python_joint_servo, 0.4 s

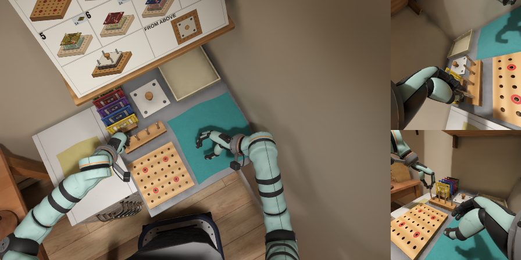R joints 15 18 5 109 94 -103 38, 430 -161 135, -25 59 -77, 92 39 0, 30, tips 13 18 105, 18 60 105, 4 61 105. L joints 43 35 -45 105 57 -85 60, 496 82 112, 0 0 -100, -90 43 0, 0, tips 12 -33 104, 20 -47 106, 5 -42 105. Torso joints 289. Base. Camera 275 -95 1147, 22 -5 -97, -19 -98 1
right.servo_j([0.260, 0.311, 0.083, 1.894, 1.633, -1.800, 0.670])
right.gripper.move(0.030)
right.move_thumb(0.013, 0.018, 0.105)
right.move_index(0.018, 0.060, 0.105)
right.move_middle(0.004, 0.061, 0.105)
left.servo_j([0.746, 0.607, -0.778, 1.831, 0.987, -1.490, 1.042])
left.gripper.move(0.000)
left.move_thumb(0.012, -0.033, 0.104)
left.move_index(0.020, -0.047, 0.106)
left.move_middle(0.005, -0.042, 0.105)
torso.move(0.289)
base.move(0.000, 0.000, 0.000)

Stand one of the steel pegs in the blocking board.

right.servo_j([0.260, 0.310, 0.084, 1.894, 1.632, -1.800, 0.668])
right.move_index(0.018, 0.061, 0.105)
left.servo_j([0.663, 0.559, -0.849, 2.084, 0.933, -1.731, 1.298])
left.move_thumb(0.014, -0.038, 0.103)
left.move_index(0.019, -0.043, 0.105)
left.move_middle(0.005, -0.042, 0.104)
base.move(0.000, 0.000, -0.001)
